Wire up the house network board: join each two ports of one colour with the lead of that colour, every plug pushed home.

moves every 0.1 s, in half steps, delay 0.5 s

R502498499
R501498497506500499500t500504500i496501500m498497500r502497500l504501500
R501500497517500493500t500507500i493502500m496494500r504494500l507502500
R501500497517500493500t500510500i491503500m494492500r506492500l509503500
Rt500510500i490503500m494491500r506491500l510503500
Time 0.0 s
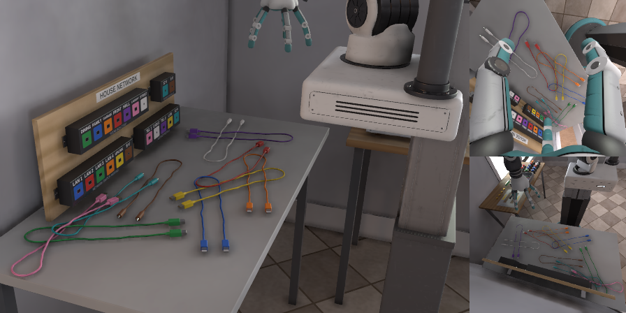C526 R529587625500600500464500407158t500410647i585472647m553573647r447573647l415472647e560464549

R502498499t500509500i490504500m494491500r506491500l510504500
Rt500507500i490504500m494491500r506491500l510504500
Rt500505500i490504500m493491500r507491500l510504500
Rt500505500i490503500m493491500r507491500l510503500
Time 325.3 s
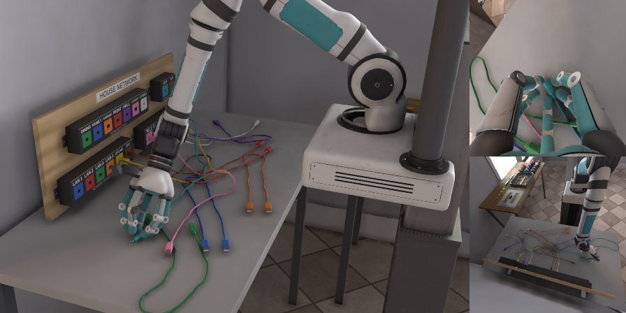C526 R443677511472582449539558572030t500477647i522493646m514518646r486518647l478493646e502533535

R504500503
R504500503t500505500i495501500m497497500r503496500l505501500
R504500503t500505500i495502500m497496500r503496500l505501500
Ri496502500m500501500r501500500l505501500
R502498503t500502499i497501498m497498498r503497498l503501498
R501494502t500503497i494502496m495495496r505494495l506502496
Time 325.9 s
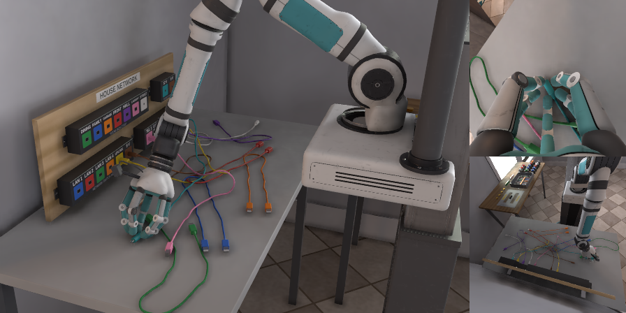C526 R443677511472582449539558572023t500481647i519494647m512516646r488515647l481494647e502533535

R502486503
R504458507t500504499i494502498m494494497r506494497l505502498
R502430515i496501499r505496498
R497416524504498500500t500500501i500500501m497499500r503499500l500500501
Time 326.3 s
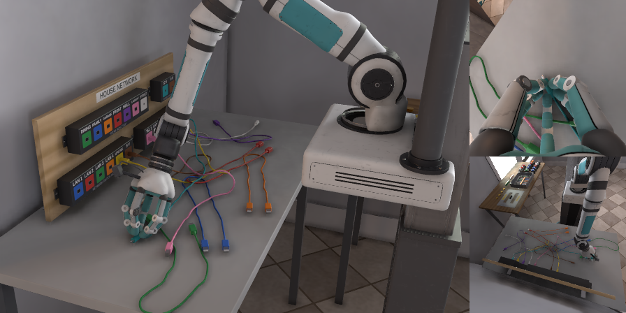C526 R443677512472582449539558572017t500486646i514496646m511514646r490513647l486495646e502533536

R492414532505494497500t500502498i497501498m495496497r505496497l503501498
R485416538507492496500t500503498i496501498l504502498
R479426544509490495500t500504498i495501497m496495497r504495497l505502497
R472460548507490496500t500504498i495502497m496495497r504495497l505502497
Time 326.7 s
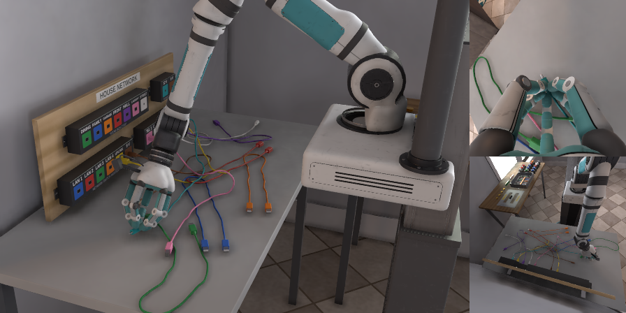C526 R443669513472582449539558572010t500488645i510497644m510511645r491509645l489496644e507527536

R472500548t500497502i504499502m502503502r498503502l496499502
R481546531497498502500t500503499i496501498m497496498r503496498l504502498
R493576508493498504500t500508495i488504493m492490492r508490492l512504493
R502590495491500505500t500499500i502499501m501501500r499501500l498500501
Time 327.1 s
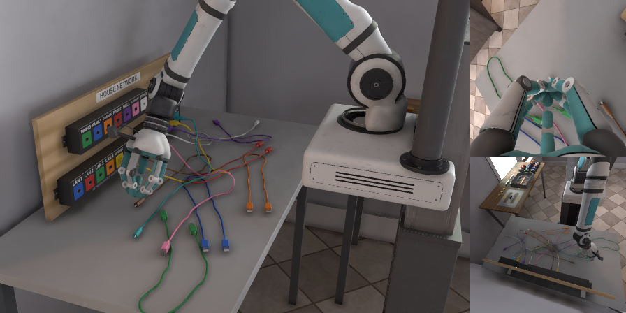C526 R440651521477585453537553577007t500488645i510497644m507510644r494509644l490496644e516518536

R505588493493500504500t500497502i504499503m502502502r498503502l497499503
R504572495495500503500
R504552500
R503528501
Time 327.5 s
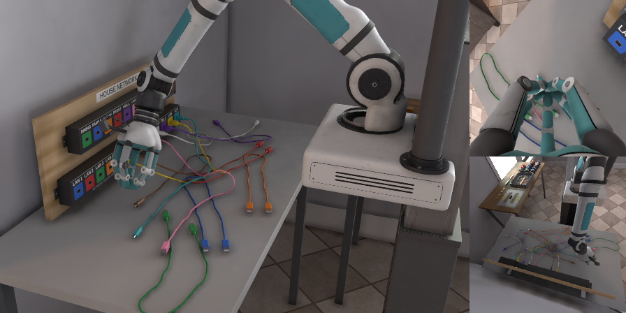C526 R435659528478584451534554577006t500489645i509497644m507509645r494508645l490496644e509526541

hold
hold
hold
R503490501t500497500i503499500m501502500r498503500l497499500
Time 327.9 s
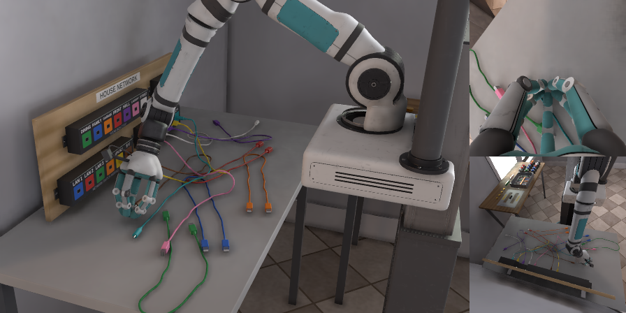C526 R436676526477582447533557575012t500486647i513496647m509512646r492511646l487495647e501537544

R503482501t500494500i506498500m503505500r496506500l493498500
R503468501t500492500i508497500m505507500r495507500l491497500
R503460501502500499500l493498500
R507468492511496496500
R513484482522490490500
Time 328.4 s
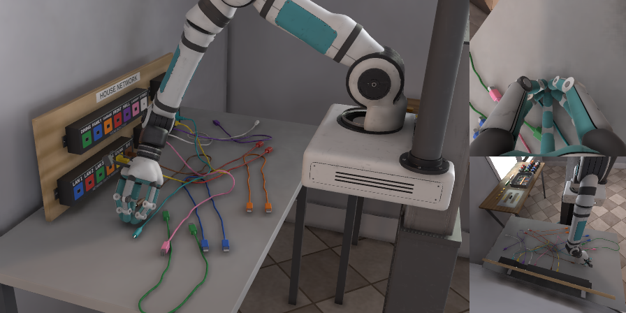C526 R436677526477582447533557575012t500486647i513496647m509511647r492511646l487495647e501538544

R518490471532486487500r499501500
R520490470538484486500
R518490474533486489500
R513494482526490493500
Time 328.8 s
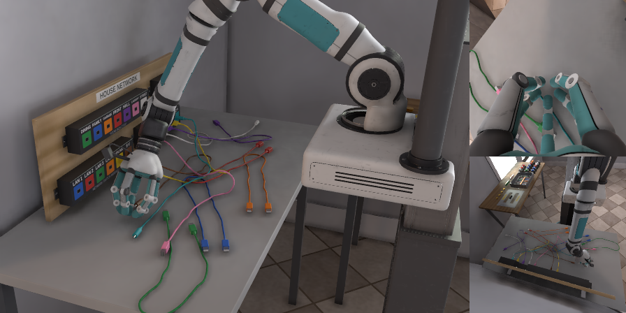C526 R436670526478583449533556576027t500478647i520493647m513517646r488517646l479493647e504532542

R510496490518494495500
R508496493510496497500
R505496497504498500500
R502498499503498501500
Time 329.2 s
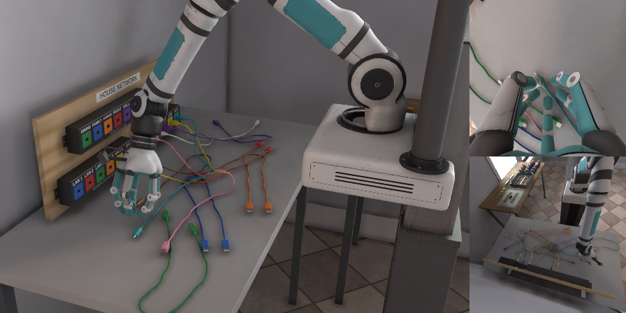C526 R440669521490594469529533590030t500477647i521493647m514518647r487519646l478493647e506527531

hold
hold
hold
R504512495503500498500
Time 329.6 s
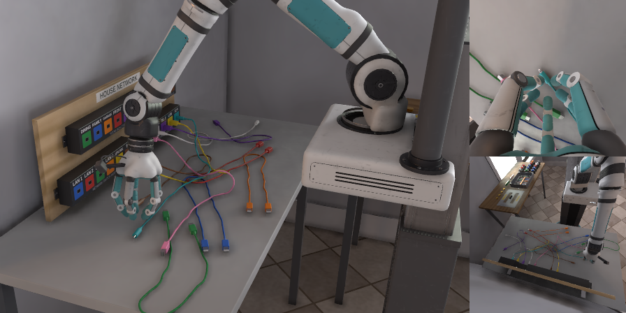C526 R442668519494598479526522594030t500477647i521493647m514519647r487519646l478493647e507525527

R505528488508500498500
R504536482516498496500
R500534484519500494500
R499526489514500497500
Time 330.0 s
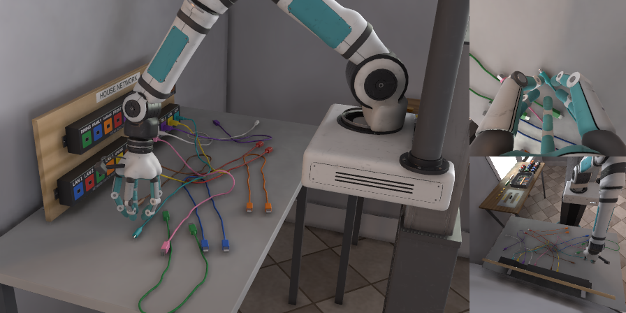C526 R441668518494598480525521595030t500477647i521493647m514519647r487519646l478493647e507525527

R501518497509500500500
R503510501
R503506501
hold
